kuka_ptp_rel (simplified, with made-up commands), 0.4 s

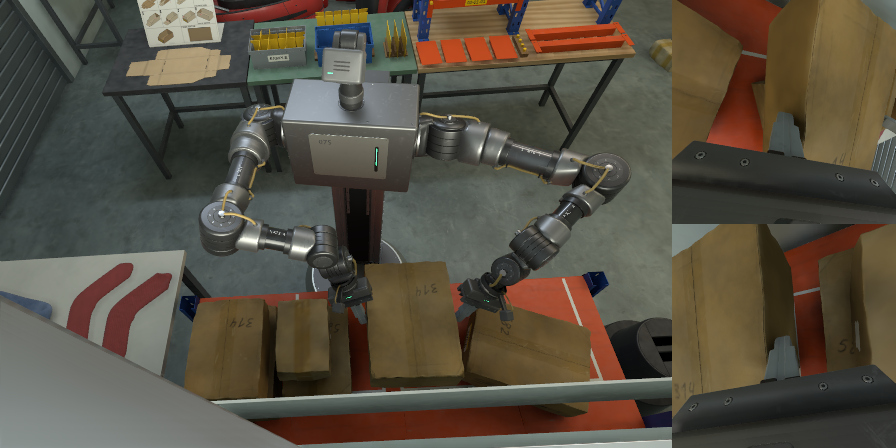R joints 98 3 -105 105 -56 -21 -4, 513 80 248, 35 37 -86, 28 -92 -29, 0. L joints 109 72 -121 123 -43 0 -38, 475 342 246, 33 -44 -84, -1 -89 46, 0. Torso joints 831. Base. Camera 885 121 1318, -53 -12 -84, -14 99 -6

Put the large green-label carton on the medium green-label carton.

R: PTP_REL {A1 5.19, A2 7.81, A3 3.02, A4 4.11, A5 -2.15, A6 6.33, A7 -1.29}
L: PTP_REL {A1 4.49, A2 -6.89, A3 4.83, A4 2.79, A5 -4.49, A6 0.41, A7 12.18}
